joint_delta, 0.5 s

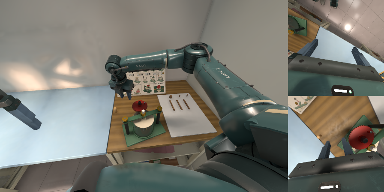R joints 98 24 -101 88 -93 86 107, 522 -112 1045, 15 -15 -98, -68 -73 1, 37. L joints 114 57 -84 122 -64 105 -111, 338 214 1201, 0 0 -100, 0 100 0, 110. Torso joints 472. Base. Camera 106 -35 1408, 69 -31 -66, -42 -91 0

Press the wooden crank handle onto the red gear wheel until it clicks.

R415324493203476434333500 B500500500
